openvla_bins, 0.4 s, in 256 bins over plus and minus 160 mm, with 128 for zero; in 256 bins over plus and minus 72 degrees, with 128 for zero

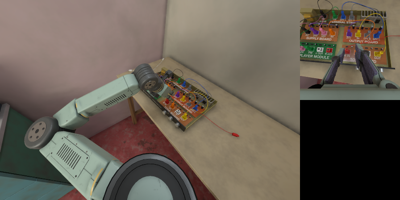R 97 -35 592, 46 18 87, 67 58 -47, 30. Base. Camera 548, 0 -67 -75

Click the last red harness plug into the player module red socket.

194 138 97 91 78 117 64 128 128 128
